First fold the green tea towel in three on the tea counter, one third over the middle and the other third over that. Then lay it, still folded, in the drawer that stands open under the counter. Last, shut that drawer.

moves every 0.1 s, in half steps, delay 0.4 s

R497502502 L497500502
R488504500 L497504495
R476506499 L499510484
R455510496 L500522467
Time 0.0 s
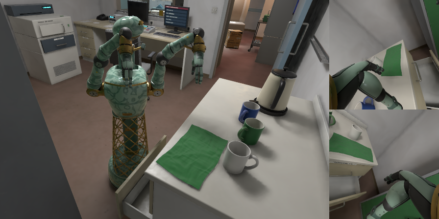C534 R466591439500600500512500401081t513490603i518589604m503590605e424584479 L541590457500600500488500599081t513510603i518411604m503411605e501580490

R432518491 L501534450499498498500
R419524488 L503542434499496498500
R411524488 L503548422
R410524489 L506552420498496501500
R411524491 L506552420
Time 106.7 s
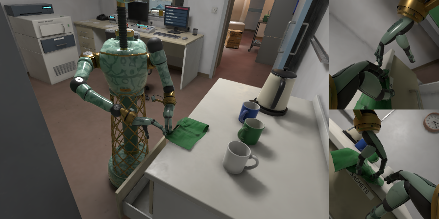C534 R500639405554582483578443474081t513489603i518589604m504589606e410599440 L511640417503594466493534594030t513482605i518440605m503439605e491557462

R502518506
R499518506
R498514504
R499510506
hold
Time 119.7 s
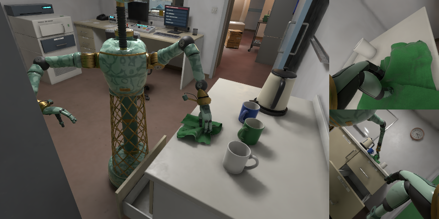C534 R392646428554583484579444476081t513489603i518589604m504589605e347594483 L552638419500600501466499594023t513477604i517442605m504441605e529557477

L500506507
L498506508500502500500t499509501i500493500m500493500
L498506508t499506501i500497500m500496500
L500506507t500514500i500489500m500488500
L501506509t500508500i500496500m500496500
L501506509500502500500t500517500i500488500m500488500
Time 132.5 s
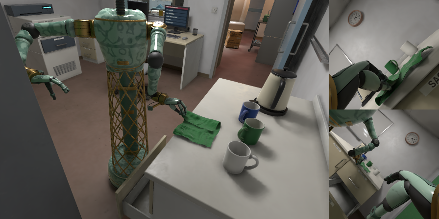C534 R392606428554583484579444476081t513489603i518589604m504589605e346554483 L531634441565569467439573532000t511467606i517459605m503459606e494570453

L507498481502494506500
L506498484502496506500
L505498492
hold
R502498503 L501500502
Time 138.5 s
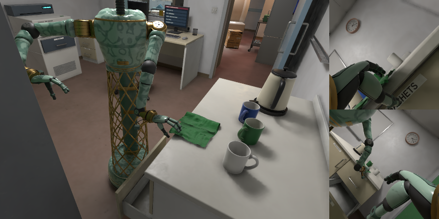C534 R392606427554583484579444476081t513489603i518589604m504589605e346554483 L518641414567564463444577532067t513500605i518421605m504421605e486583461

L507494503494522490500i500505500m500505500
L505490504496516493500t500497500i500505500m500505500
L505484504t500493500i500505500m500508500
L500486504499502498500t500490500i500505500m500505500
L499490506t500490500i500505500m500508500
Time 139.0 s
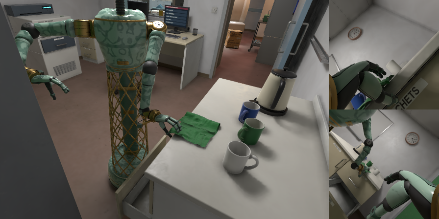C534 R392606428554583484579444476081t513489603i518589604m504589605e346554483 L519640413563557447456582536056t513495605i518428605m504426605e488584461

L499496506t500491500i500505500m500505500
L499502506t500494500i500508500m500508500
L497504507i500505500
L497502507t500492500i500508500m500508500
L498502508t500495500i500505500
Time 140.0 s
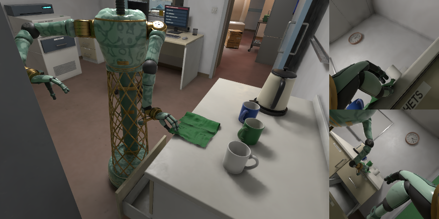C534 R392606428554583484579444476081t513489603i518589604m504589605e346554483 L518638414561553442462585537018t513476605i518445605m504446605e487583460

Lt499494500i500506500m500506500
Lt499494500i500506500m500506500
Lt500493499i500506498m500506499
Lt500492499i500506498m500504499
Lt500490497i500506498m500504498
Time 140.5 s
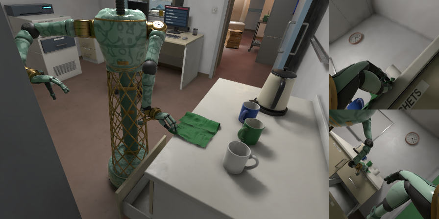C534 R392606427554583484579444476081t513489603i518589604m504589605e346554483 L517639415561553442462585537003t513469605i518453606m504454606e487583461

Lt501483495i499509497m500506497
Lt501480494i498510496
Lm501506497
hold
hold
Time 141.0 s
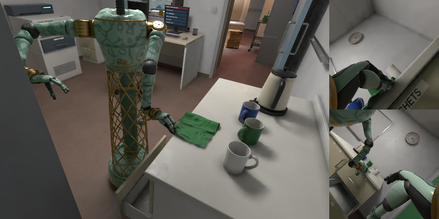C534 R392606427554583484579444476081t513489603i518589604m504589605e346554483 L517639415561553442462585537000t513468606i518457606m503459606e487583461

hold
L504496502494498506500
L504492502488498510500
L507488503482498516500
L509484504478496521500
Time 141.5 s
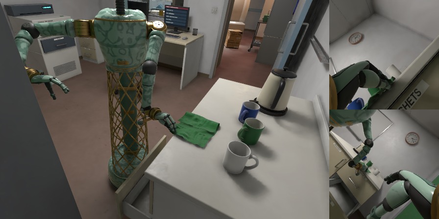C534 R392606428554583484579444476081t513489603i518589604m504589605e346554483 L517639415561553442462585537000t512466606i516456606m504460606e487583461

L509482504475496523500
L509482504474496522500
L510482505474494522500
L513484506475494523500
L516486506473496524500
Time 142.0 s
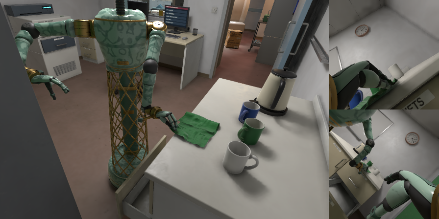C534 R392606427554583484579444476081t513489603i518589604m504589605e346554483 L518636415555552435449583523000t512466606i516456606m504460606e488581459

L519488507472496523500
L524492511472494520500
L526492512472494520500
L528494511472496523500
L527494509472496523500
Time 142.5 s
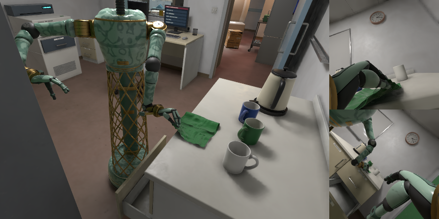C534 R392606427554583484579444476081t513489603i518589604m504589605e346554483 L521631415547546425431572500000t512466606i516456606m504460606e491578457

L526494512474496522500
L526494514472496520500
L527496516472494520500
L527498520472494520500
L527498520471496521500
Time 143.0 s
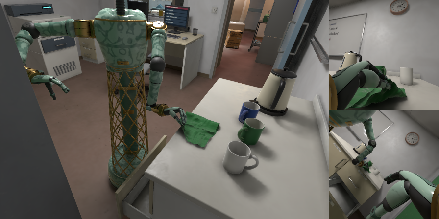C534 R392606428554583484579444476081t513489603i518589604m504589605e346554483 L529629417542532415417552478000t512466606i516456606m504460606e497577457

L527498520471496521500
L527498523472496520500e513500501
L526498526471494518500
L526498529470494519500
L524500534470496519500
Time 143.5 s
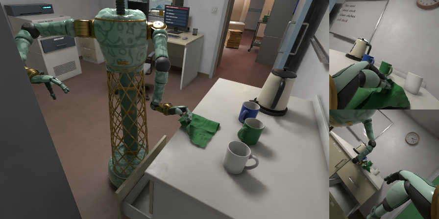C534 R392606428554583484579444476081t513489603i518589604m504589605e346554483 L535627421541518411411529465000t512466606i516456606m504460606e502577457

L520500539471496518500
L515500545471494518500
L504500550470494519500
L491502553469496518500e498510504
L483508551470496517500e483516504
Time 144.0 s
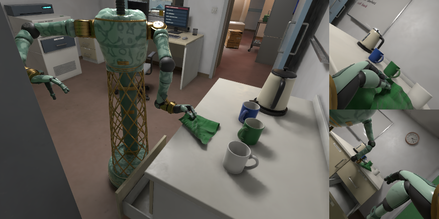C534 R392606427554583484579444476081t513489603i518589604m504589605e346554483 L542627429543501410410501457000t511466606i516456606m504460606e507577458

L482514547472496516500e480520506
L488516536477496512500e483518506
L495514525485496510500e487514506
L499508513
hold
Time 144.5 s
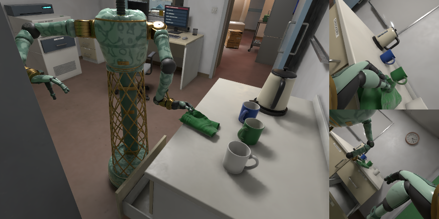C534 R392606428554583484579444476081t513489603i518589604m504589605e346554483 L540627442549483414414473457000t511465606i516456606m504460606e508579460

hold
hold
hold
hold
L501502502
L501502502498500501500
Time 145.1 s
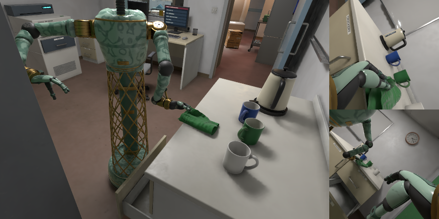C534 R392606428554583484579444476081t513489603i518589604m504589605e346554483 L539629447551478417417465458000t511465606i516456606m504460606e506582461

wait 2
L497502507
L491502513e486504500
L490502514e480504499
L491504513e483506499
L494504509
hold
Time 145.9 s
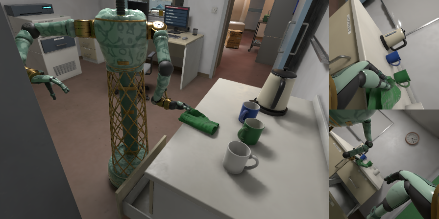C534 R392606428554583484579444476081t513489603i518589604m504589605e346554483 L538630447551478417417464458000t511465606i516456606m504460606e504583461

hold
L504500502
hold
L504500502t502488496i501508497m500502498
L505500504t502494498i501504499m500500499e493500500
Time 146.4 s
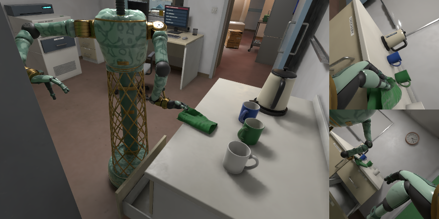C534 R392606428554583484579444476081t513489603i518589604m504589605e346554483 L536630449551478417417464458000t511465606i516456606m504460606e502584461

L505502504t501506499i501495499m500490500e487500499
L505502504t501499498i500500499m500497499e490500499
L505500504t501507498i500489500m500489499e492500498
L506500506t500503499i500496500m500497500e492500498
L506502506t500508500i500492500m500492500
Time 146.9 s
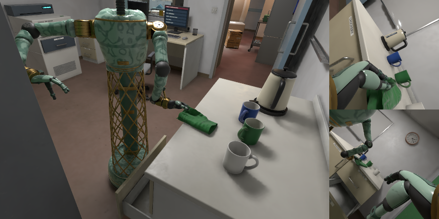C534 R392606428554583484579444476081t513489603i518589604m504589605e346554483 L537630449551478417417464458000t512466606i518456606m504459606e502584461

L505502504i500497500m500496501
L507500503t500507500i500495500m500494500
L506500506t500504500m500497500
L508502512t500503500i500497500m500497500
L509502518t500502500i500497500m500498500e495506503
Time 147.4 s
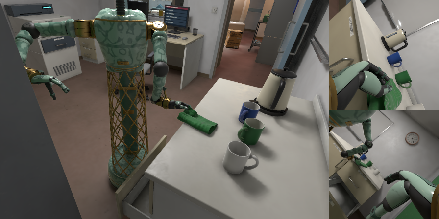C534 R392606428554583484579444476081t513489603i518589604m504589605e346554483 L538631450551478417417464458012t513473604i518448605m504448605e500584461

L510502522
L510502527t500502500m500498500
L510502527i500499500
L508502521
L506502513
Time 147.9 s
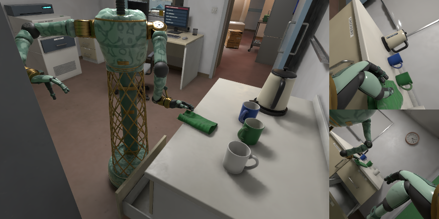C534 R392606428554583484579444476081t513489603i518589604m504589605e346554483 L540631453551478417417464458023t512478604i518442605m504443605e500585462

L503500505
hold
hold
L490498511505500497500t500501501i500499500m500499500e482500497
L476492522512500492500t500503501i500497500m500497500e466502498
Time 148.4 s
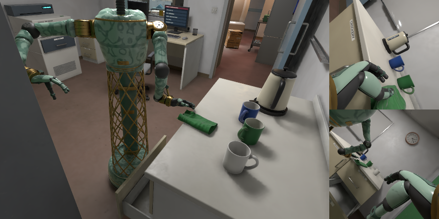C534 R392606428554583484579444476081t513489603i518589604m504589605e346554483 L541631457551478417417464458026t512480604i518441605m504441605e501586463

L464488530518500491500t500503500e454500499
L458486534521500489500t500503500i500497500m500497500e455502500
L461488528524502485500t500503500i500498500m500498500
L471492518527502483500t501503500i500497500m500498500
L485498507529502482500i500498500m500498500
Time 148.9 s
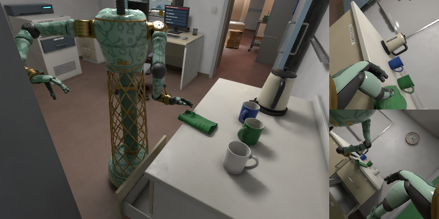C534 R392606428554583484579444476081t513489603i518589604m504589605e346554483 L536630461550483415415472455030t512482605i518439606m504439605e495586462

L494502499530504481500t500502500i500498500m500498500
L497504495531506482500
L496504493530504483500t500502500i500498500m500498500
L494504494529504482500
L494502494530506481500t500503500i500498500m500498500
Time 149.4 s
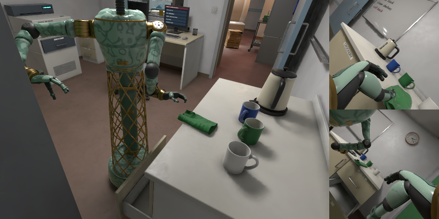C534 R392606428554583484579444476081t513489603i518589604m504589605e346554483 L529628464547497412412495453037t513485605i518436606m504436605e490587463

L496502493530504481500t500502500
L496504493529504482500t500502500i500498500m500498500
L497504495529504482500
L497504495529504482500t500502500i500498500m500498500
L496504493528506480500
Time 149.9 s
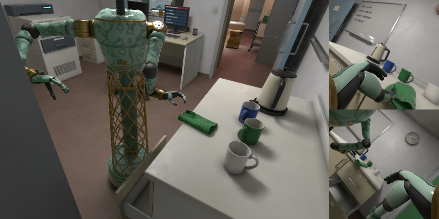C534 R392606428554583484579444476081t513489603i518589604m504589605e346554483 L527630462544515412412525460042t513488605i518434606m504433606e488588464

L494504494528506480500t500503500i500498500m500498500
L494504494528504480500t500502500
L496504493529504479500t500502500i500498500m500498500
L497506492529504479500i500498500
L497506492528504480500t500502500i500497500m500497500
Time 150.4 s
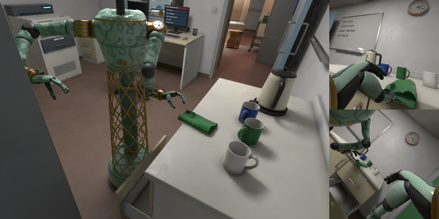C534 R392606428554583484579444476081t513489603i518589604m504589605e346554483 L525631460545531416417550474046t512490605i518431606m504431605e486588464

L499508491528504480500i500498500m500498500
L501508490528504480500t500503500i500498500m500497500
L502510492526504478500
L500510493528504477500t500503500i500498500m500498500
L499510491528504477500
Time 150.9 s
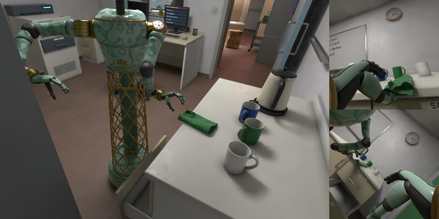C534 R392606428554583484579444476081t513489603i518589604m504589605e346554483 L524633458550544425429570494052t512493605i518428606m503428605e483587465

L501508490526504478500t500502500i500497500m500498500
L501510490526504478500
L499510491525502479500t500502500m500498500
L500508493521502484500
L502504496515502490500
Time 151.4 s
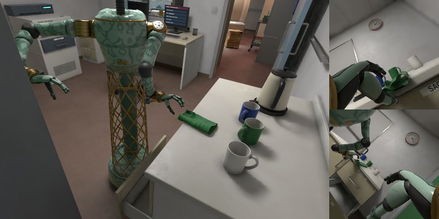C534 R392606428554583484579444476081t513489603i518589604m504589605e346554483 L524636455557551436446583518058t512496605i518426606m503426605e482588465

L502502499
L501500502502500499500
hold
hold
L513502494
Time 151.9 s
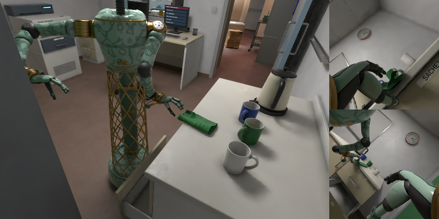C534 R392606428554583484579444476081t513489603i518589604m504589605e346554483 L524638453564554445459584535062t512498605i518424606m503424605e481588466

L524502485
L529500482
L532500480
L533500477
L531500478t500498500i500503500m500503500
L530500481i500501500m500501500
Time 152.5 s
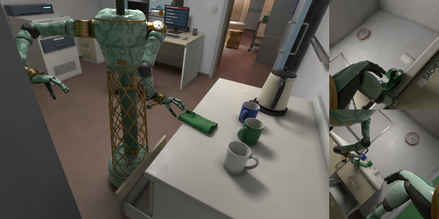C534 R392606428554583484579444476081t513489603i518589604m504589605e346554483 L526638451564553445460585535062t512498605i518424606m503423605e482587465

L526498486t501494500i500504500m500502500
L513496494t500495500i500506500m500507500
L499496503t500490500i500511500m500512500
L495498508t500490500i500511500m500512500
L497502507t500490500i500512500m500512500
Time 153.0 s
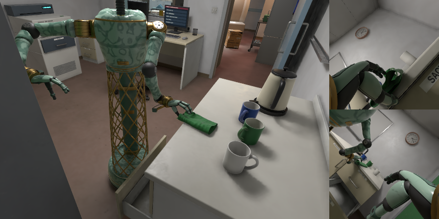C534 R392606427554583484579444476081t513489603i518589604m504589605e346554483 L535638444564554445460584535059t512497605i518425606m503425605e487586463

L497504507t500490500i500506500
L497504507t500489500i500509500m500508500
L497504507t500489500m500506500
L499504506t500495500i500507500m500506500
L499504506t500494499i500507499m500506499
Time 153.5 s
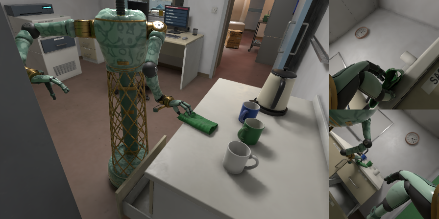C534 R392606428554583484579444476081t513489603i518589604m504589605e346554483 L535637444564554445460584535031t513483605i518440606m503440606e487586463

L497504507t500494499i500507499m500506499
Li500506500m500506500
Lt500496500i500505500
Lt500496500i500505500m500505500
Lt500496500i500506499m500506500
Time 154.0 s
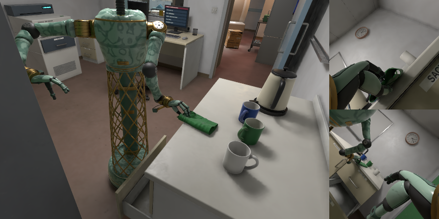C534 R392606428554583484579444476081t513489603i518589604m504589605e346554483 L534638445564553445460585535009t513472605i518451605m503450605e487587463

Lt500494500i500507499m500506500
Lt500495500m500507499
Lt500490498i499507498m500505498
Lt501483494i498510496m501507496
Lt502478492i497513494m501509495
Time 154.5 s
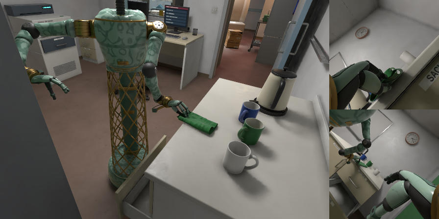C534 R392606428554583484579444476081t513489603i518589604m504589605e346554483 L534638445564553445460584535001t513469605i518455606m503455606e487587463

hold
hold
Li494510496
hold
hold
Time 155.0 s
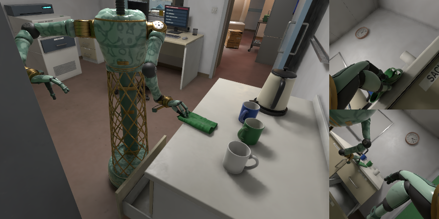C534 R392606428554583484579444476081t513489603i518589604m504589605e346554483 L534638445564553445460585535000t513469606i521459605m503457607e487587463

Li501513495
hold
L503500501t505479493
L504490500503500505500
L509476499509500511500e506462472
L511460495515500516500e514436458
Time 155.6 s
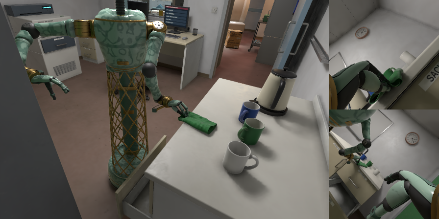C534 R392606427554583484579444476081t513489603i518589604m504589605e346554483 L534638445564553445460584535000t509469606i514458605m502458606e487587463

L513450494518502521500e518416453
L512444490521504525500e521404458
L514438489523504525500e524392468
L511438488522508524500e531384478
L509438485522510524500e520384494
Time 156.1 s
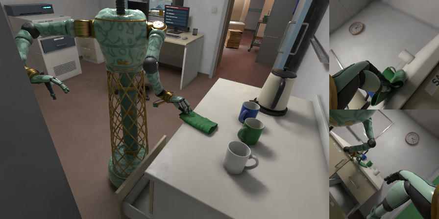C534 R392606427554583484579444476081t513489603i518589604m504589605e346554483 L536631444556567451450574544000t509469606i515459605m502459606e489574455

L509438480522512524500
L505434478521512522500
L495430474522514519500
L484432472521518518500
L473442470519522514500
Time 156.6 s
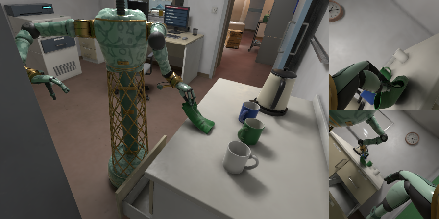C534 R392606428554583484579444476081t513489603i518589604m504589605e346554483 L537616440537586464440551561000t509469606i515459605m502459606e495549450

L467456467516526511500
L459478469512530507500
L456496471509534504500
L454506473509534504500
L452510474508534505500
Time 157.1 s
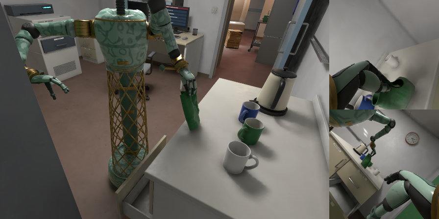C534 R392606428554583484579444476081t513489603i518589604m504589605e346554483 L532599433517596478445527579000t509469606i515459605m502459606e493517462

L451510475507534503500
L449508476507534503500
L449508476508534505500
L451510475508534505500
L453510475508534502500
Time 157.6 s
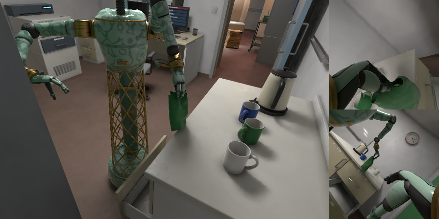C534 R392606427554583484579444476081t513489603i518589604m504589605e346554483 L517599423507599485475517595000t509469606i515459605m502459606e493511466

L456508476508532502500
L464508480505526504500
L475506487502518503500
L488502496
L498500504500502500500
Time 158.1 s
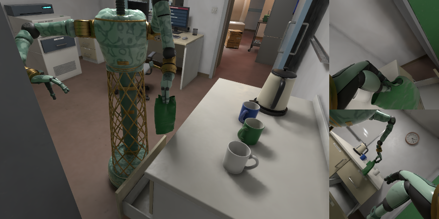C534 R392606428554583484579444476081t513489603i518589604m504589605e346554483 L504602417501600491504509600000t509469606i515459605m502459606e496512466

hold
L502500503
hold
hold
hold
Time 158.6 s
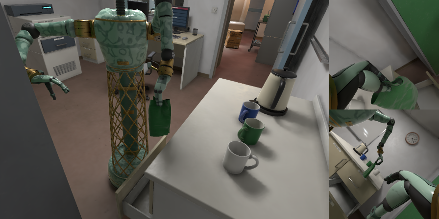C534 R392606427554583484579444476081t513489603i518589604m504589605e346554483 L499602414499600493515507599000t509469606i515459605m502459606e499513465

hold
hold
hold
hold
L496508498498506501500
L490516492495514503500
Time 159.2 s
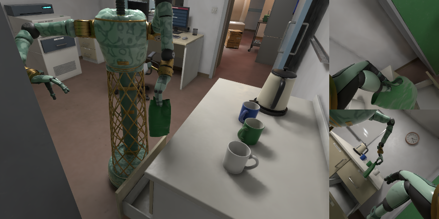C534 R392606427554583484579444476081t513489603i518589604m504589605e346554483 L499603414499600493515507599000t509469606i515459605m502459606e499513465

L485526484493522504500
L478534476491528504500e515544471
L476538473487530506500e514552470
L474538474487532506500
L475538476487532506500
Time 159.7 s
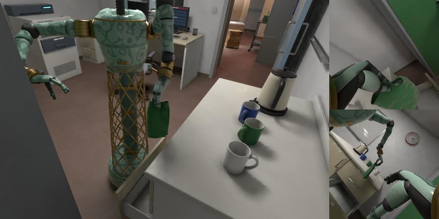C534 R392606428554583484579444476081t513489603i518589604m504589605e346554483 L497606412497600491525510596000t509469606i515459605m502459606e502517462

L476536477489530505500
L482528483491522504500
L487518491492514503500
L494508499497508502500
hold
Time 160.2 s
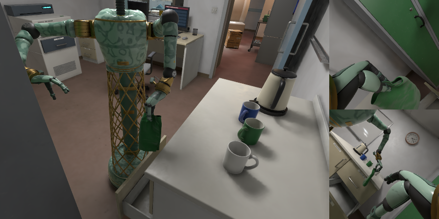C534 R392606427554583484579444476081t513489603i518589604m504589605e346554483 L490616404488598483549521585000t509469606i515459605m502459606e506529456

hold
hold
hold
hold
hold
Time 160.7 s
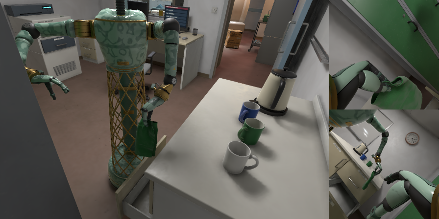C534 R392606428554583484579444476081t513489603i518589604m504589605e346554483 L487619401485597480556525579000t509469606i515459605m502459606e508536454

L500500504
hold
hold
hold
hold
